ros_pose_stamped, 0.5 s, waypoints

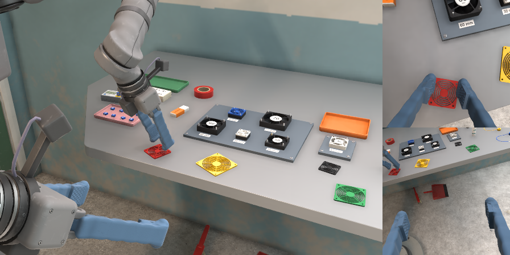R 546 -272 192, 31 75 -58, 93 -37 1, 124. L 450 191 33, 22 30 -93, 80 -60 0, 36. Camera 747 -659 537, -22 86 -47, 97 24 -1
right_pose: {position: {x: 0.5463, y: -0.2722, z: 0.1923}, orientation: {x: -0.735, y: -0.499, z: -0.382, w: 0.253}}
right_gripper: {position: 0.1240}
left_pose: {position: {x: 0.4504, y: 0.1907, z: 0.0334}, orientation: {x: -0.877, y: -0.440, z: -0.171, w: 0.088}}
left_gripper: {position: 0.0356}

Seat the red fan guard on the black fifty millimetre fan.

right_pose: {position: {x: 0.5461, y: -0.2723, z: 0.1922}, orientation: {x: -0.736, y: -0.499, z: -0.382, w: 0.253}}
left_pose: {position: {x: 0.4507, y: 0.1859, z: 0.0153}, orientation: {x: -0.860, y: -0.470, z: -0.172, w: 0.098}}
left_gripper: {position: 0.0239}
